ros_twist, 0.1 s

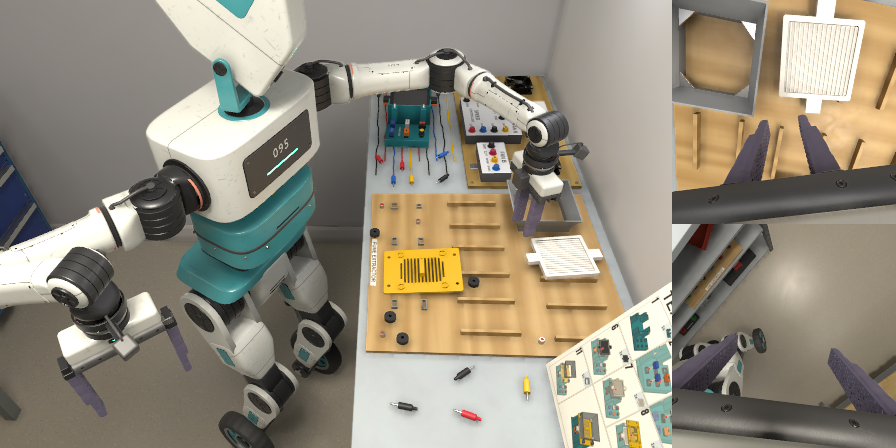R 220 -470 229, 0 0 -100, -40 -92 0, 128. L 568 316 97, -1 0 -100, 75 -67 0, 41. Base. Camera 764 -647 993, -44 57 -69, 83 56 -6

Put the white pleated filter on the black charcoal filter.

right_twist: {linear: {x: 0.000, y: 0.000, z: 0.000}, angular: {x: 0.00, y: 0.00, z: 0.00}}
right_gripper: {position: 0.128}
left_twist: {linear: {x: 0.094, y: -0.093, z: -0.032}, angular: {x: -0.03, y: -0.01, z: -0.56}}
left_gripper: {position: 0.041}
cmd_vel: {linear: {x: 0.000, y: 0.000}, angular: {z: 0.00}}
